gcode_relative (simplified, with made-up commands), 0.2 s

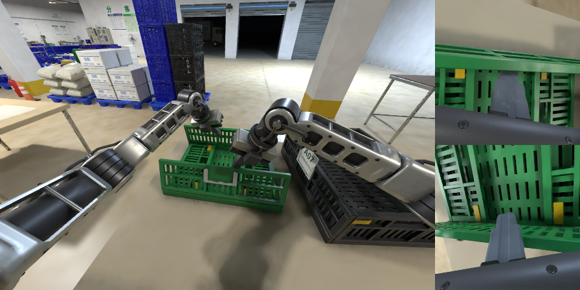R 475 12 134, 19 40 -90, 9 -92 -39, 0. L 672 101 125, 47 -35 -81, -17 -94 31, 0. Base. Head 9 36. Camera 127 14 455, 80 13 -58, 16 -99 0

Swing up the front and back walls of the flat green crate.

T1 G91 G1 X-16.4 Y0.2 Z3.1 A0.0 B-2.5 C0.0 S0.0
T2 G91 G1 X14.1 Y-0.2 Z1.9 A0.2 B-0.9 C0.1 S0.0
